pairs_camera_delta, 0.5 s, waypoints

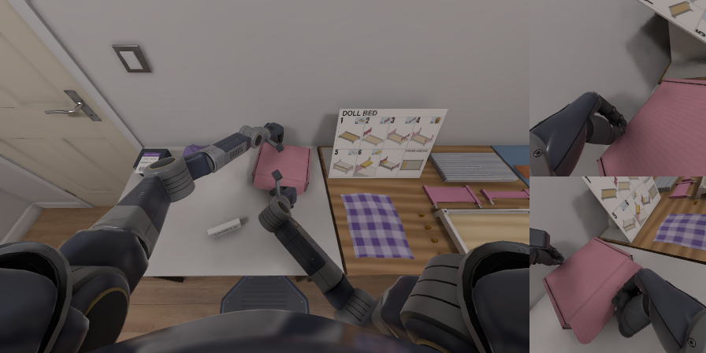R 47 47 713, -40 -15 90, 91 -9 39, 0, tips 21 44 80, 17 51 125, 6 44 74, -10 40 66, -22 39 60. L 62 -161 845, 19 30 93, -55 82 -16, 0, tips 15 -42 124, 24 -50 126, 6 -50 125, -10 -41 60, -21 -40 54. Base. Head 0 56. Camera 1488, 0 -56 -83

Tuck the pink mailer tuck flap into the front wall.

R: position x=+0 y=+0 z=+0 thumb thumb_x=+0 thumb_y=+0 thumb_z=+0 index index_x=+0 index_y=-4 index_z=-1 middle middle_x=+0 middle_y=-1 middle_z=+0 ring ring_x=+0 ring_y=+1 ring_z=+0 little little_x=+0 little_y=+0 little_z=+0 | L: position x=+0 y=+8 z=+6 thumb thumb_x=+4 thumb_y=-29 thumb_z=-16 index index_x=-4 index_y=+15 index_z=-7 middle middle_x=-2 middle_y=+14 middle_z=-9 ring ring_x=-1 ring_y=-1 ring_z=-1 little little_x=+0 little_y=-1 little_z=+0 | base forward=+0 left=+0 turn_left=+0.0
